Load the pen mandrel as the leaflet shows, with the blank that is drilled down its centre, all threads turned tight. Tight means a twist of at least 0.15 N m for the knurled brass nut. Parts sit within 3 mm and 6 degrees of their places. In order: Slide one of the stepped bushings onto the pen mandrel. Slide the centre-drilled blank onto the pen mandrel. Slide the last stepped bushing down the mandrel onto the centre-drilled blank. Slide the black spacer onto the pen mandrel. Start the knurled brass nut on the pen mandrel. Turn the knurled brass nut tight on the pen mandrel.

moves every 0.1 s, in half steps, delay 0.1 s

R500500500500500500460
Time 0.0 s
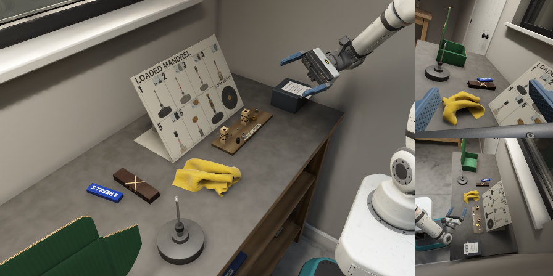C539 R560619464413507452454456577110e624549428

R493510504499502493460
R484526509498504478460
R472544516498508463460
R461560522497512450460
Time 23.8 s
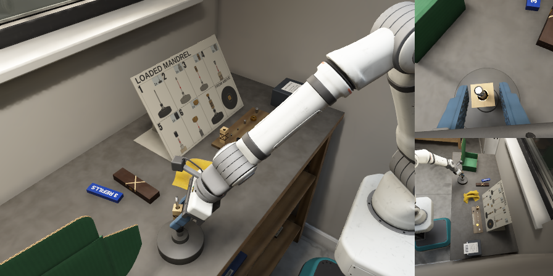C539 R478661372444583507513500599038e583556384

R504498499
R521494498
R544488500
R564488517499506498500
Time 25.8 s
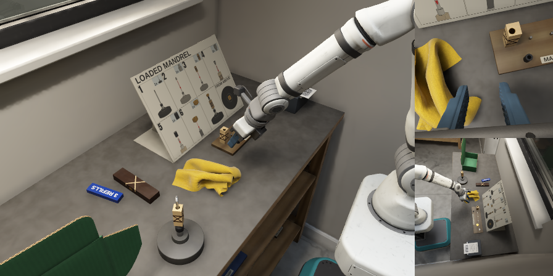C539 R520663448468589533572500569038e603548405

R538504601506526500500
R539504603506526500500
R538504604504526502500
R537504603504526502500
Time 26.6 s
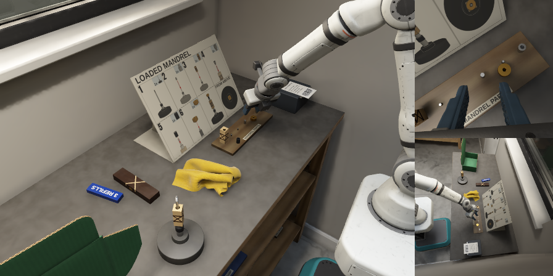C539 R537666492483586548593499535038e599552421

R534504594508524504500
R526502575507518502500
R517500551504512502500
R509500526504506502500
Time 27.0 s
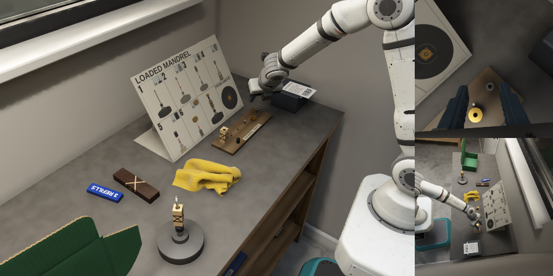C539 R545667512490583554598500519038e598555430

hold
hold
R499498498500500500500
hold
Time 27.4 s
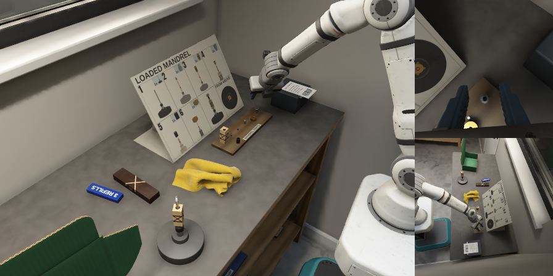C539 R546667515490582556599500516038e597556431

hold
R497518500500500500492
R497538500
R497548500
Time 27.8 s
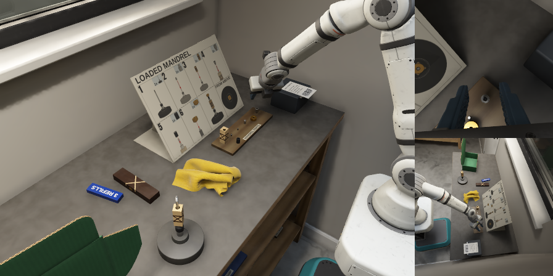C539 R546668515491582556599500516038e597557432

R497544500
R500538500
R500528500
R502514499
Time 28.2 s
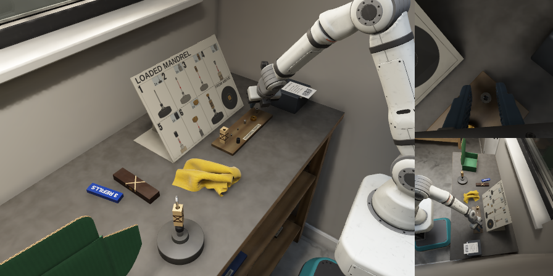C539 R545678516491582556599500516030e592560436

R502504499
hold
R500500500
R500500500500500500470
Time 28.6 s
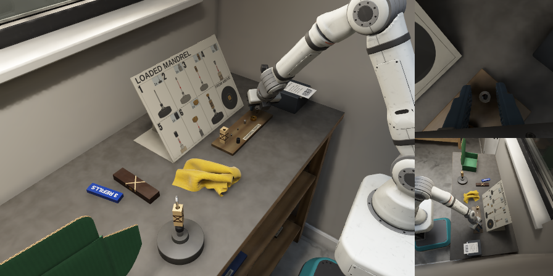C539 R545680515491582556599500516030e592561437

hold
hold
hold
hold
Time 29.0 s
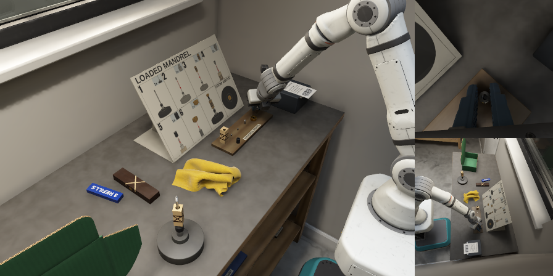C539 R545680515491582556599500516013e592561437

hold
R500494500
R499476498499498498500
R495456491499494498500
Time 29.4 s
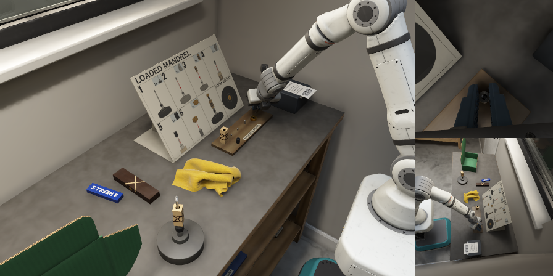C539 R545679515491583556599500516013e592561437

R484446466495486497500
R473446437493476495500
R462454417492472494500
R458464410491472495500
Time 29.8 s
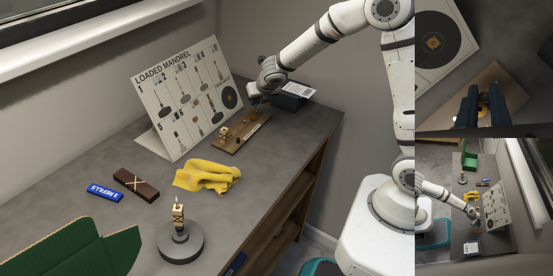C539 R541668506486585551596498529013e597555429

R456470407492472496500
R456472404493472498500
R455472402493472498500
R455474402495474497500
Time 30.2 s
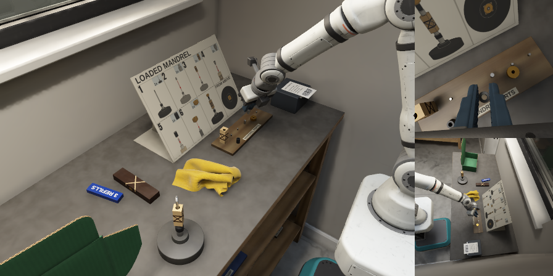C539 R531661485479588543587498548013e600551418

R456472404495474497500
R456472404494472500500
R456472404494472500500
R455472402494472500500
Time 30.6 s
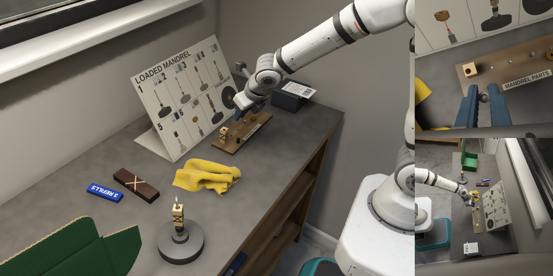C539 R521655464472589535576499565013e604548409

R453472404496472501500
R454472405497472503500
R454472405497472503500
R455470402497472503500
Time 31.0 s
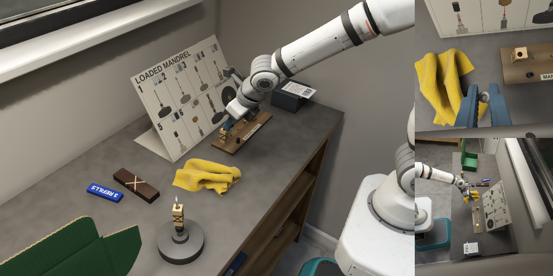C539 R512649443465590526560500580013e607546403

R455470402500472503500
R454470405500472503500
R454472405498472504500
R454474405500472506500
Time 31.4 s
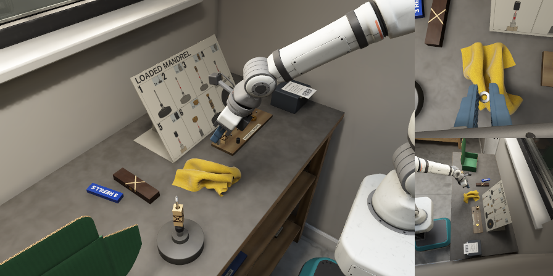C539 R502642422459589518542502591013e607546399

R457474405501474507500
R456472407501474507500
R458474410500474506500
R458476410501474507500
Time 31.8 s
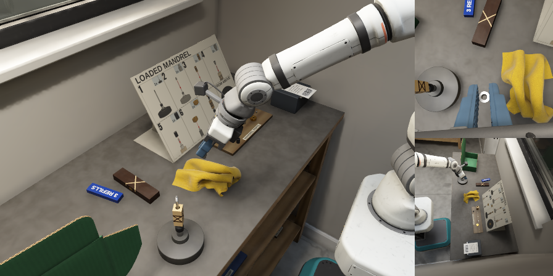C539 R492636401452587509523502597013e605546395

R458478413502476509500
R459480414502476509500
R463488419501478507500
R467498426502480506500
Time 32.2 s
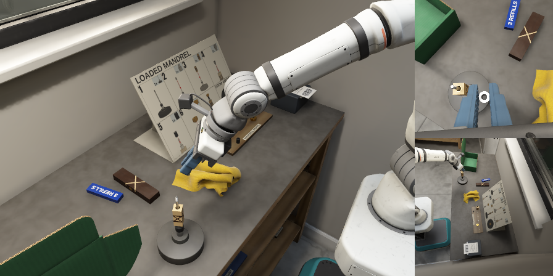C539 R483632382446584502505501600013e601548392

R476512447502486506500
R484522469501492504500
R494516487
hold
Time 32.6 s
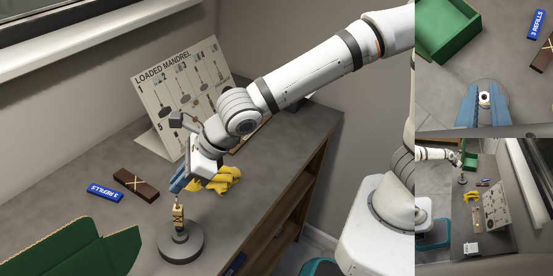C539 R478635372444583498496500600013e596549389

hold
hold
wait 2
R500504500
R500510500
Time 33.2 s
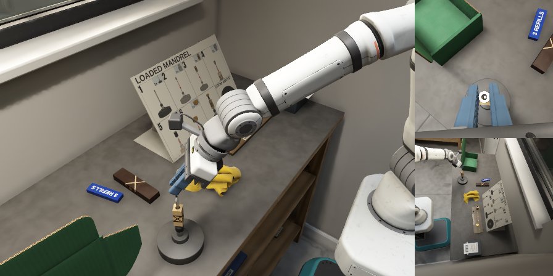C539 R479635372444583498496500600013e596550388

R500512500
R500512500
R500516500
R500522500
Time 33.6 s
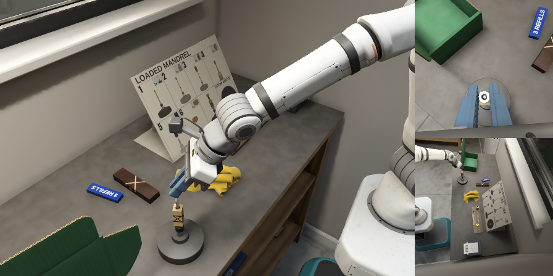C539 R478637372443582498496500600013e595550388

R500524500
R500524500500498500500
R500526500
R500532500
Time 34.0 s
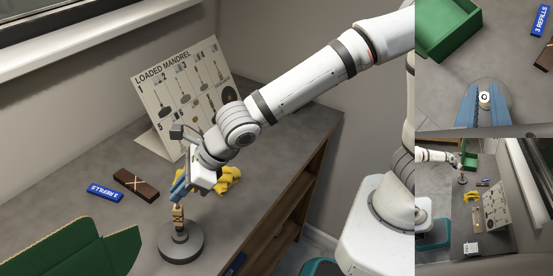C539 R478641372443582497496500600013e593550388

R500528500
hold
R500516500
hold
